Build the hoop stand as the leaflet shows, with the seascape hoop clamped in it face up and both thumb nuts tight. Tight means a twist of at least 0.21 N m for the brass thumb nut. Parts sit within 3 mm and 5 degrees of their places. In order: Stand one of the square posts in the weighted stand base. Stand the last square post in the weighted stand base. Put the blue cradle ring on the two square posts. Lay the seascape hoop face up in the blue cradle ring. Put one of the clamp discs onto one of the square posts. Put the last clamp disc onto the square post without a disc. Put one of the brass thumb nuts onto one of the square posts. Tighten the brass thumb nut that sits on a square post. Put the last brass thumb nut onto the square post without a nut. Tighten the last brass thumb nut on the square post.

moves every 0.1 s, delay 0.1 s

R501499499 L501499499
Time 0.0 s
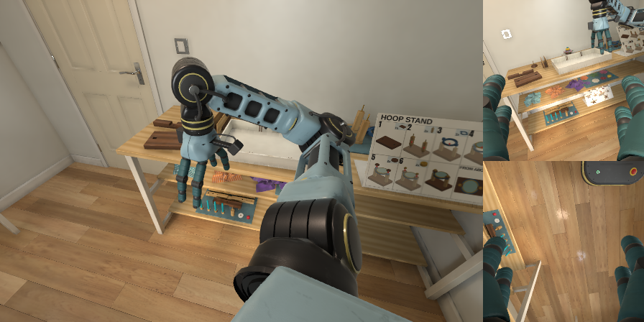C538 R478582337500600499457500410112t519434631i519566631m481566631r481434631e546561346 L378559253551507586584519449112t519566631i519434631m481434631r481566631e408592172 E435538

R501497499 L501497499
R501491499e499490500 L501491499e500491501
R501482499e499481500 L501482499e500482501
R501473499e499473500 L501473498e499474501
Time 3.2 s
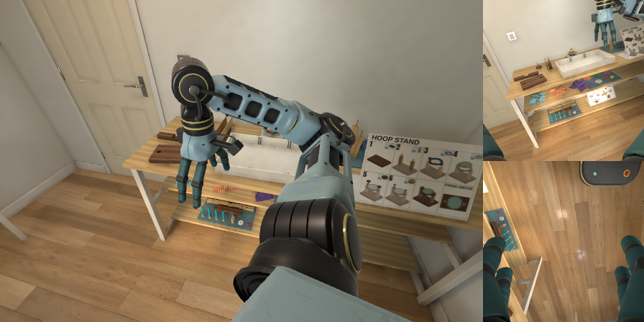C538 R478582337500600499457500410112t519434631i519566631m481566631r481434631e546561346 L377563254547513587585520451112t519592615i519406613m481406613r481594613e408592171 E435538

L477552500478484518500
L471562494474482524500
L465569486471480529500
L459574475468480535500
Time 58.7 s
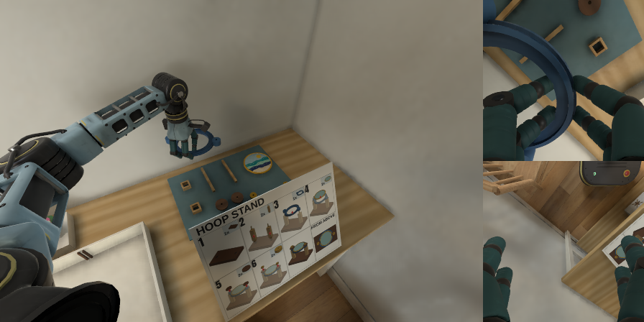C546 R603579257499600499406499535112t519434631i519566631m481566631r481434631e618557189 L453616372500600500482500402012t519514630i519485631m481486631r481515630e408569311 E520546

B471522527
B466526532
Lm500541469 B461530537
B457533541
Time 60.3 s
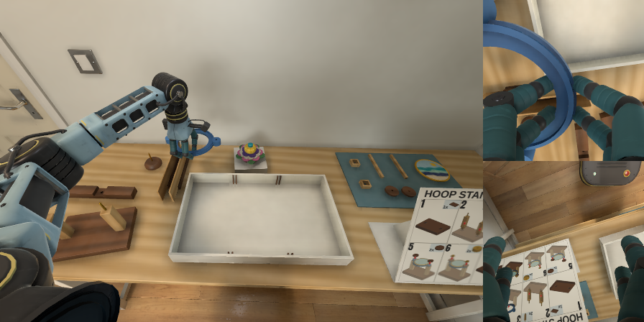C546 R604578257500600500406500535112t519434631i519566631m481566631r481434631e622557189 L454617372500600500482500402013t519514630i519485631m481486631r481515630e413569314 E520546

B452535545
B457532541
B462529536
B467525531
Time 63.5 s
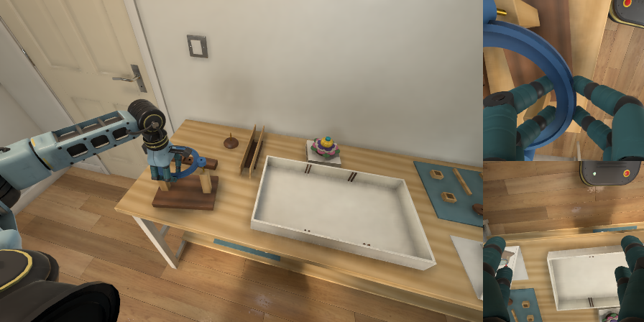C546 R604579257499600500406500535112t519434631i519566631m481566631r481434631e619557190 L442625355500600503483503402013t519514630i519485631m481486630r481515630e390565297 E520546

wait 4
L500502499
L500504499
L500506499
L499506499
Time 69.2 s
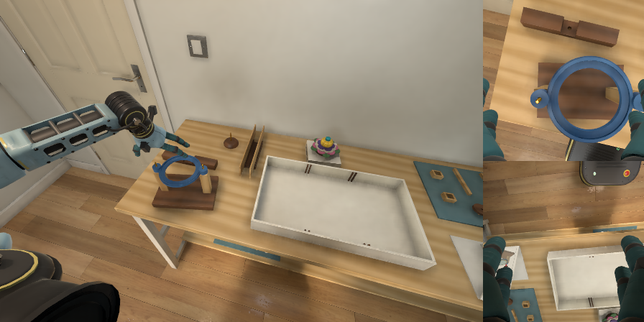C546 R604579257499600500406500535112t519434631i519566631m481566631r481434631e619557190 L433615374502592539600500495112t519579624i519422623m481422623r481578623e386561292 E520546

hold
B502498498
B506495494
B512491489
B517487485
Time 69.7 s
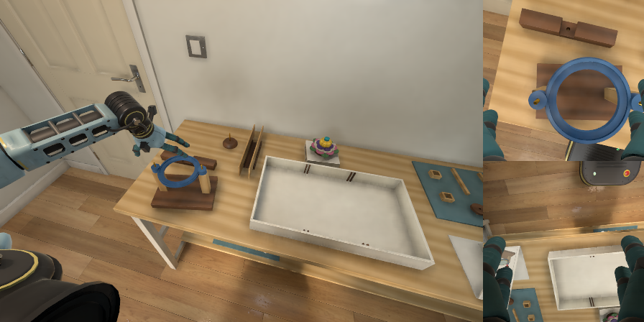C546 R604578257500600500406500535112t519434631i519566631m481566631r481434631e620557191 L433615374502592539600500495112t519579624i519422623m481422623r481578623e387561292 E520546

B521483480
B525480476
B529476472
B533473469
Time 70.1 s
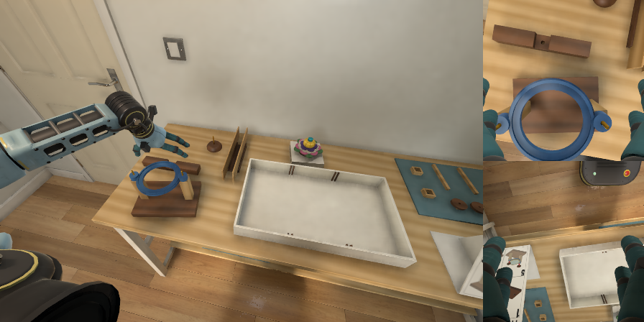C546 R604579257500600500406500535112t519434631i519566631m481566631r481434631e619557190 L433615374502592539600500495112t519579624i519422623m481422623r481578623e386561292 E520546

B536469465
B540466461
L502499499 B543463458
B546461455
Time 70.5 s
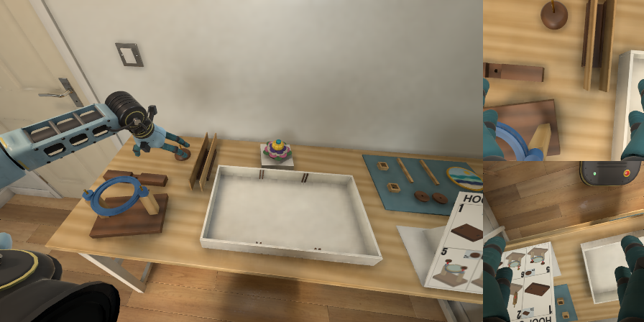C546 R604578257500600500406500535112t519434631i519566631m481566631r481434631e620557190 L434616374502592539600500495112t519579624i519422623m481422623r481578623e387561292 E520546

B549459452
B552457450
B553455449
B554453447
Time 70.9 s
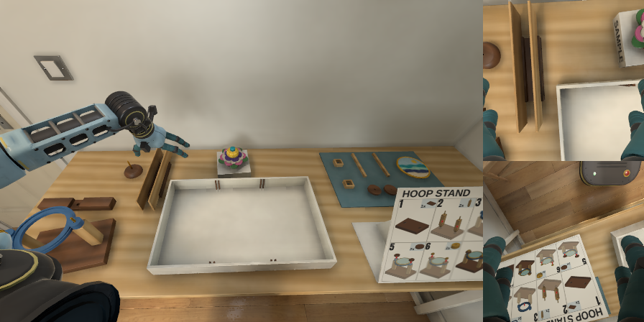C546 R604579257500600500406500535112t519434631i519566631m481566631r481434631e622557190 L433615374502592539600500495112t519579624i519422623m481422623r481578623e391561296 E520546

B556452445
B557451444
B557450444
B557450444
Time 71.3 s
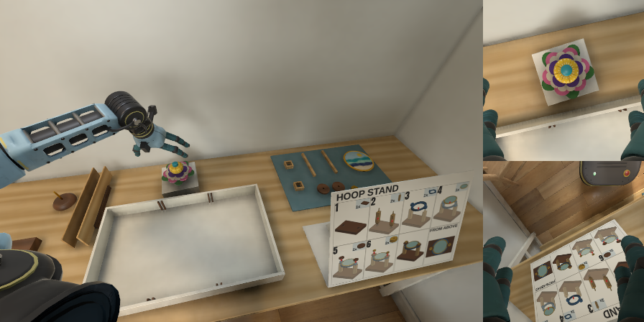C546 R604579257500600500406500535112t519434631i519566631m481566631r481434631e619557190 L433615374502592539600500495112t519579624i519422623m481422623r481578623e386561291 E520546

B557451445
B556452445
B555452446
B554453447
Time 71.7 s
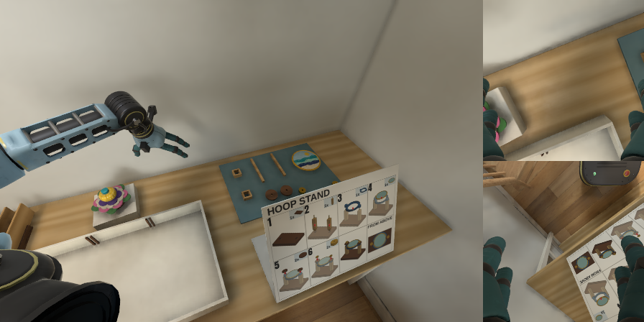C546 R604579257499600500406500535112t519434631i519566631m481566631r481434631e619557190 L433615374502592539600500495112t519579624i519422623m481422623r481578623e386561291 E520546

B553455449
B550457451
B548459453
B545462456
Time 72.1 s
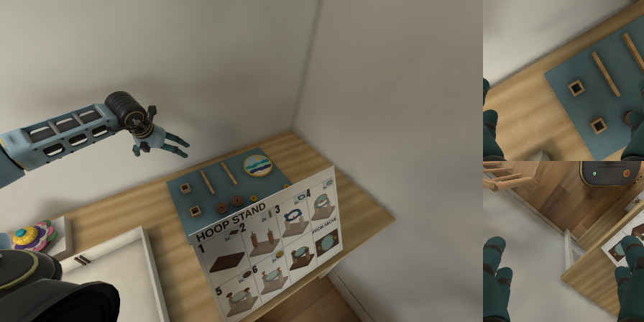C546 R603579257499600500406500535112t519434631i519566631m481566631r481434631e618557190 L433615374502592539600500495112t519579624i519422623m481422623r481578623e385561291 E520546

B542465459
B539467463
B536470466
B532474469
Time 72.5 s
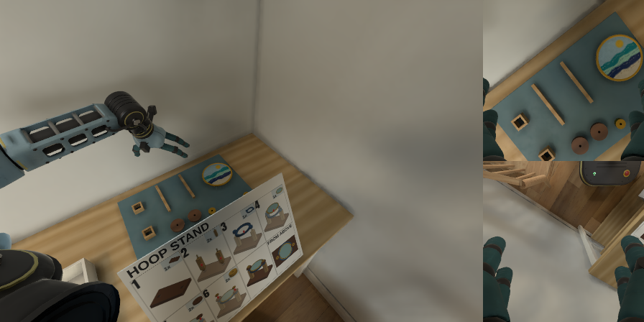C546 R603579257499600500406500535112t519434631i519566631m481566631r481434631e620558189 L433615374502592539600500495112t519579624i519422623m481422623r481578623e388561294 E520546

B528478473
B523481478
B519484482
B514488486
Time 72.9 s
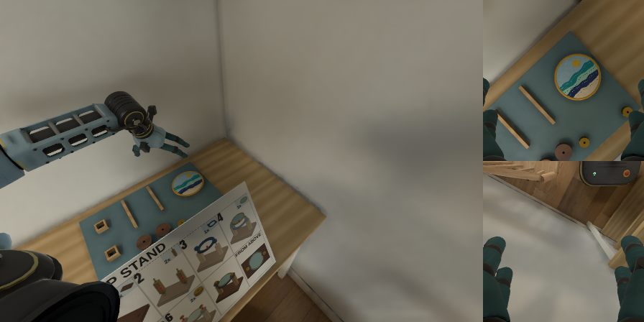C546 R603579257499600500406499535112t519434631i519566631m481566631r481434631e618558190 L433615374502592539600500495112t519579624i519422623m481422623r481578623e385561291 E520546

B510493491
B505496495
hold
hold
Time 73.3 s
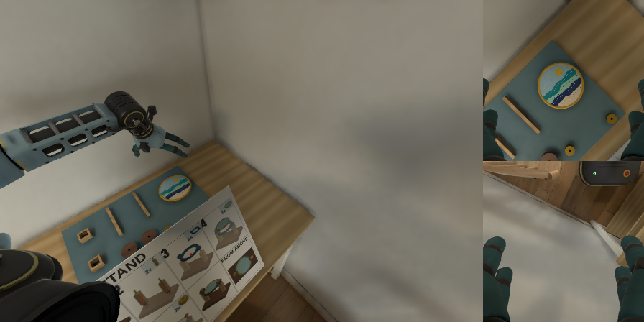C546 R603579257499600500406499535112t519434631i519566631m481566631r481434631e618558190 L433615374502592539600500495112t519579624i519422623m481422623r481578623e385561291 E520546

hold
hold
hold
L500512498498500500500
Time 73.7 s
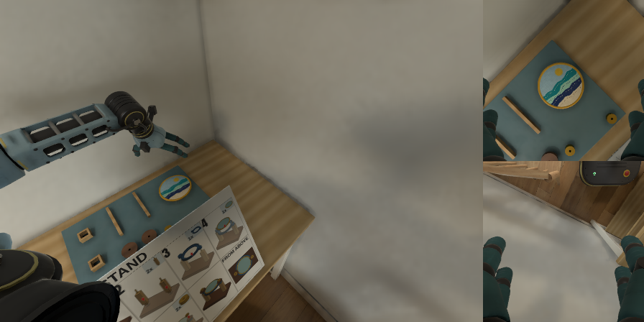C546 R604579257500600500406500535112t519434631i519566631m481566631r481434631e619557191 L433615374502592539600500495112t519579624i519422623m481422623r481578623e386561292 E520546

L498525497496500500500
L497545494492500500500
L496558494490499500500
L496565493489499501500
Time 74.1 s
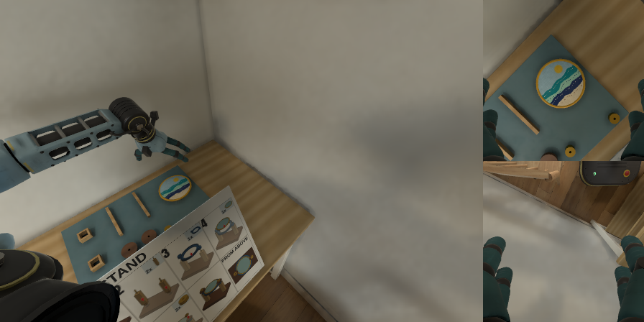C546 R604579257499600500406500535112t519434631i519566631m481566631r481434631e619557190 L433622374502594535600500495112t519579624i519422623m481422623r481578623e387563293 E520546

L496563493490499501500
L497552493492500501500
L498538495494500500500
L498523496
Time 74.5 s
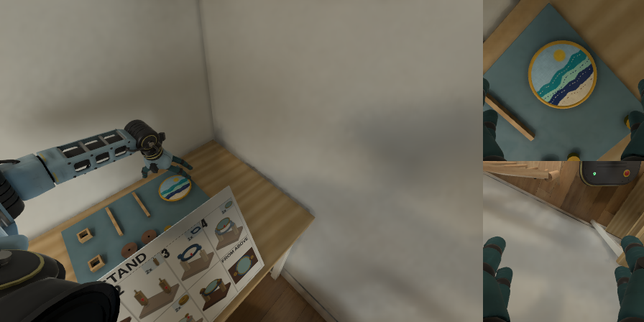C546 R604579257499600500406500535112t519434631i519566631m481566631r481434631e619557190 L432641372501597525600500496112t519579624i519422623m481422623r481578623e391571296 E520546

hold
hold
hold
hold
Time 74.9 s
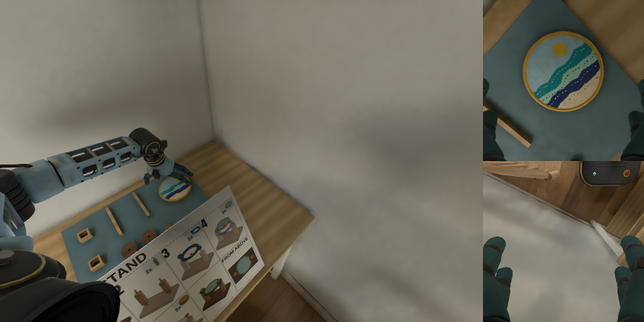C546 R604579257499600500406500535112t519434631i519566631m481566631r481434631e619557190 L431649371501598521600500496112t519579624i519422623m481422623r481578623e392573296 E520546

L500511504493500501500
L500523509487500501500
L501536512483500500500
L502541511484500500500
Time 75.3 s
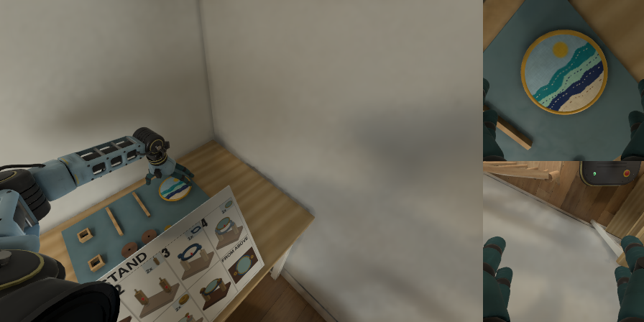C546 R604579257500600500406500535112t519434631i519566631m481566631r481434631e619557191 L431653373500599512600500496112t519579624i519422623m481422623r481578623e396576299 E520546

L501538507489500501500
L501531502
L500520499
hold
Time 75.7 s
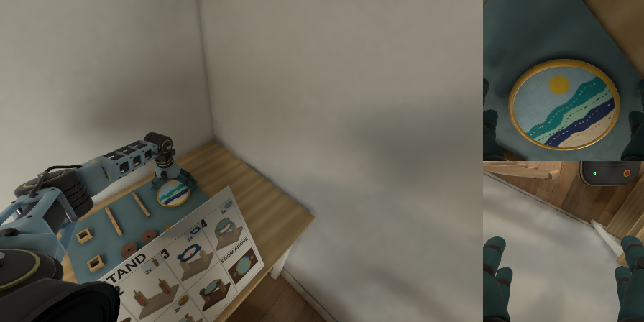C546 R603579257499600500406500535112t519434631i519566631m481566631r481434631e618557190 L431665374500600500600500496112t519579624i519422623m481422623r481578623e408584305 E520546

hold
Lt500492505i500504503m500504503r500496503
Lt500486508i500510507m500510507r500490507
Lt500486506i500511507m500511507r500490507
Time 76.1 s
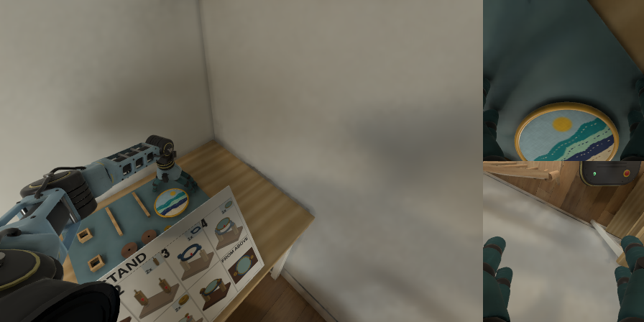C546 R604579257499600500406500535112t519434631i519566631m481566631r481434631e619557190 L431667375500600500600500496112t519575626i519424625m481424625r481576625e410585306 E520546

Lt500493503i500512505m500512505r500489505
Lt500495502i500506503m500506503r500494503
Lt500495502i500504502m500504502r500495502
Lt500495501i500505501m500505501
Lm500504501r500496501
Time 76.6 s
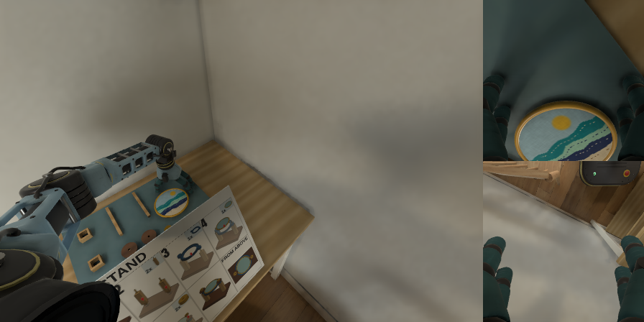C546 R604579257499600500406500535112t519434631i519566631m481566631r481434631e618557191 L432666375500600500600500496112t519565631i519434630m481433630r481568630e410585306 E520546

Lm500505501
hold
Lt500495502i500507502m500507502r500493503
L499497499t500496501i500505502m500505502r500494502
L499487499t500502499i500498499m500498499r500500499
L499481492500502500500t500510496i500489496m500490496r500508496
L500479480500505500500t500518491i500481491m500482491r500517491
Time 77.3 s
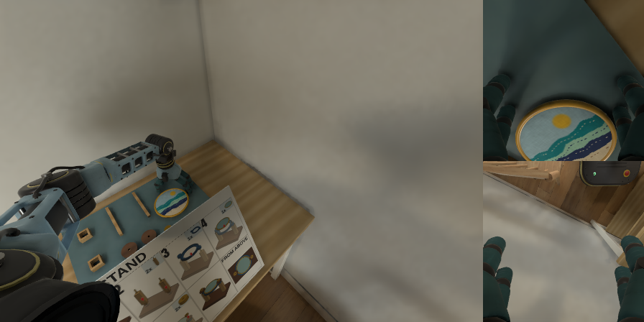C546 R604579257499600500406500535112t519434631i519566631m481566631r481434631e618557190 L431665375500600500600500495107t519562631i519439631m481438631r481563631e409584306 E520546

L500483466500509500500i500485492
L501490457499512500500
L501499458499512499500
L501510466499509499500r500501499
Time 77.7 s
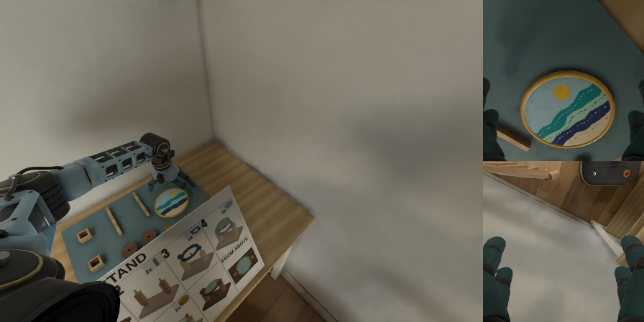C546 R604579257499600500406500535112t519434631i519566631m481566631r481434631e619557190 L432660366499600501599501487112t519579622i519421623m481421623r481579623e400580301 E520546

L501518477499506499500
L500521487
L500518494
hold
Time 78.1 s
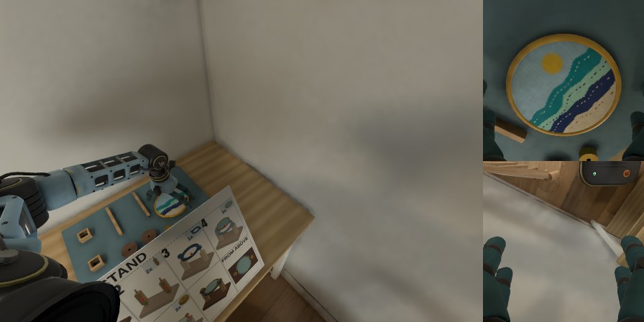C546 R604579257499600500406500535112t519434631i519566631m481566631r481434631e619557190 L432663358500600500598500479112t519580622i519420622m481420623r481580622e395579297 E520546

hold
hold
hold
Lt500495504i500505504m500507505r500495504
Lt500489507i500511507m500513508r500489507
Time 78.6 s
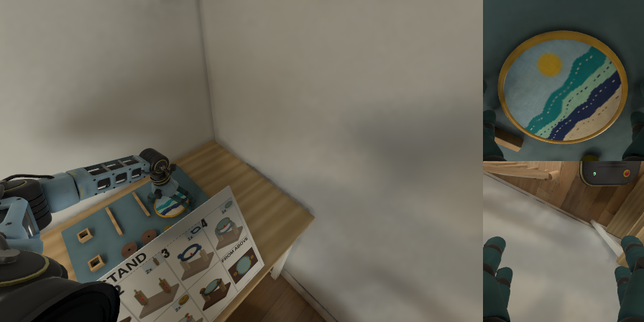C546 R604579257499600500406500535112t519434631i519566631m481566631r481434631e619557190 L432667357500600500598500479112t519580622i519420622m481420623r481580622e396580297 E520546

Lt500489507i500512507m500513507r500489507
Lt500488506i500512506m500512505r500488506
Lt500491503i500510503m500505503r500490503
Lt499500500i500499500m500499500r500501500
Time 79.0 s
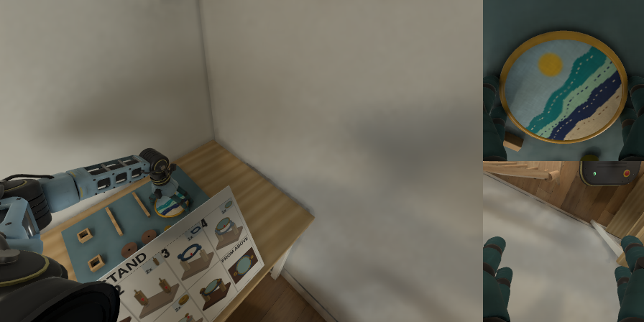C546 R604579257499600500406500535112t519434631i519566631m481566631r481434631e619557190 L432667357500600500598500479112t519569629i519430629m481431629r481570629e396580297 E520546

Lt500496501i500507503m500509503r500494502
Lt500491504i500517506m500518506r500485505
Lt500486504i500523506m500523506r500479506
Li500521506
Lt500487504
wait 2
L500489500
L500475501500502500500
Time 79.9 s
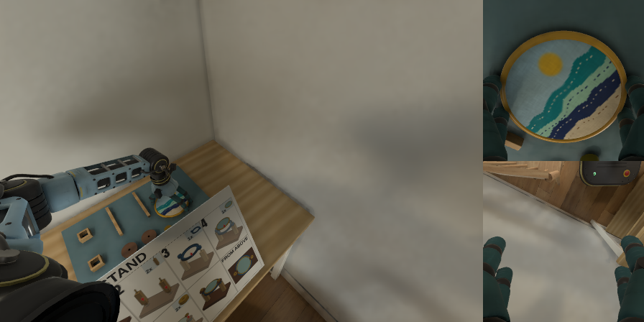C546 R604579257499600500406500535112t519434631i519566631m481566631r481434631e619557191 L432666357500600500598500479112t519568629i519432630m481432630r481568630e396580297 E520546

L502458505500509500500
L503446510500516500500
L506440515500524500500
L507437519500529500500
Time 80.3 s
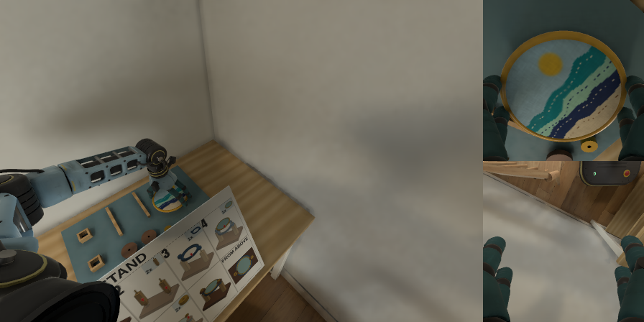C546 R604579257500600500406500535112t519434631i519566631m481566631r481434631e619557190 L433656359500600500596500471112t519568630i519432630m481433630r481568630e394576297 E520546

L508437521500532500500
L508437521499533500500
L508438521499532500500
L508441519499531500500
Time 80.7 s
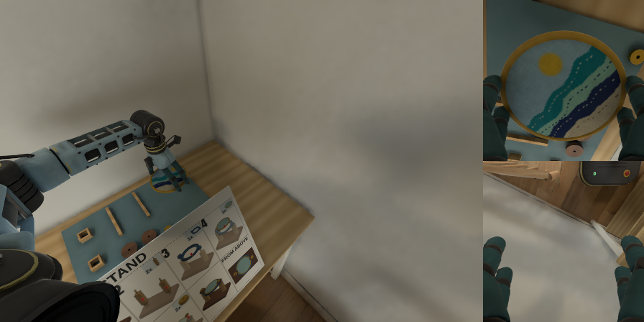C546 R604579257499600500406500535112t519434631i519566631m481566631r481434631e619557190 L435635365500600501580500441112t519568630i519432630m481433630r481567630e395571300 E520546

L506450516500525500500
L504462512500519500500
L502477507500512500500
hold
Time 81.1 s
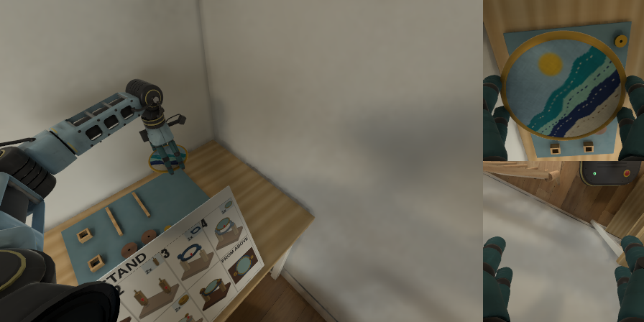C546 R604579257500600500406500535112t519434631i519566631m481566631r481434631e618557190 L437620371500600500561500420112t519568630i519432630m481433630r481567630e399568305 E520546

hold
hold
hold
hold
B498502502
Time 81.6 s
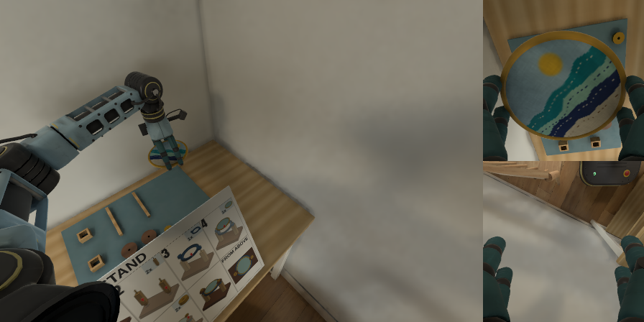C546 R604579257499600500406500535112t519434631i519566631m481566631r481434631e619557190 L438616372500600500554500416112t519568630i519432630m481433630r481567630e400568306 E520546

B493505506
B488509511
B483512515
B478516520
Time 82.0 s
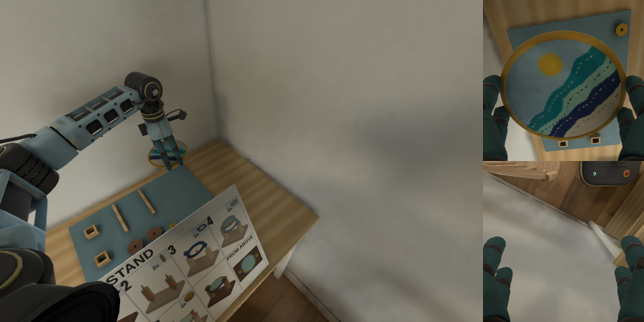C546 R603579257499600500406499535112t519434631i519566631m481566631r481434631e618558189 L437616372500600500554500416112t519568630i519432630m481433630r481567630e400568306 E520546

B473519524
B469522528
B465525532
B460527536
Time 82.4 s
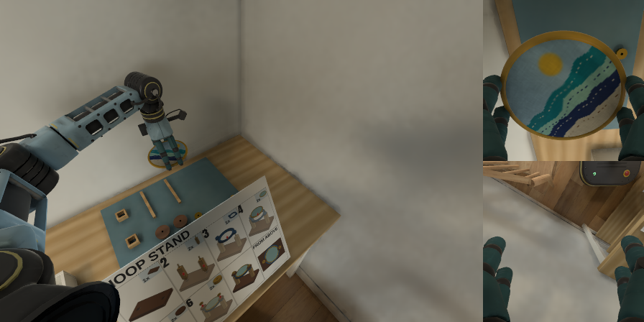C546 R603579257499600500406500535112t519434631i519566631m481566631r481434631e620558189 L437616372500600500554500416112t519568630i519432630m481433630r481567630e402568308 E520546

B456530539
B453533542
B450535544
B446536547
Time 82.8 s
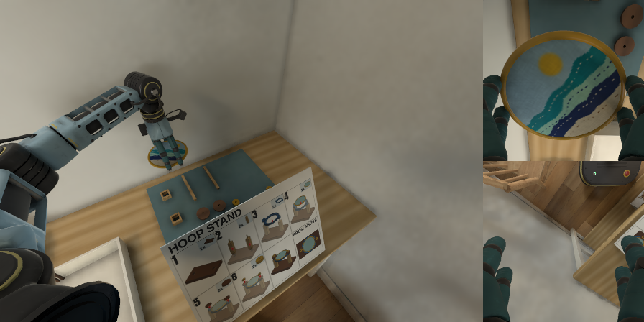C546 R603579257499600500406500535112t519434631i519566631m481566631r481434631e620558189 L437616372500600500554500416112t519568630i519432630m481433630r481567630e403568309 E520546

B444538550
B442539552
Lt499486504m500519505 B440540553
B438541554
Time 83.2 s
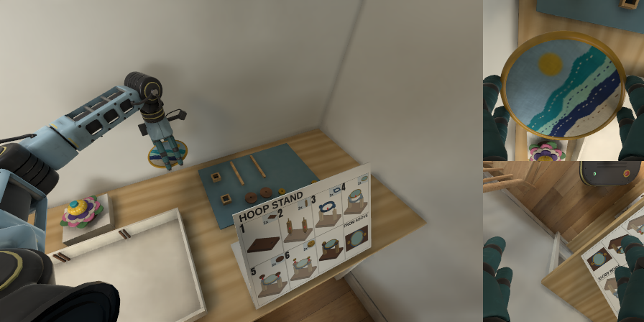C546 R603579257499600499406500535112t519434631i519566631m481566631r481434631e621558189 L437616372500600500554499416112t519568630i519432630m481433630r481567630e405568309 E520546

B438542555
B438542555
B437542555
B437542555
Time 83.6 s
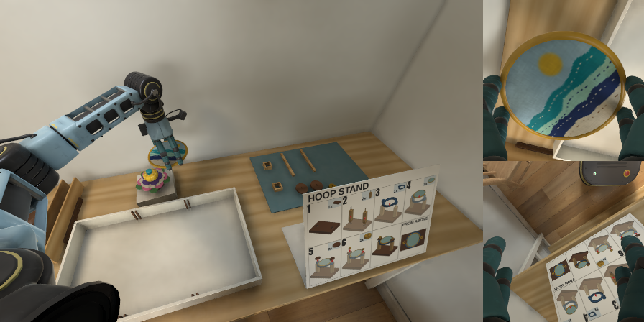C546 R604579257500600500406500535112t519434631i519566631m481566631r481434631e622557189 L438616372501600500554499416112t519567630i519432630m481433630r481567630e405568309 E520546

B439541555
B440540553
B441539552
B444538550
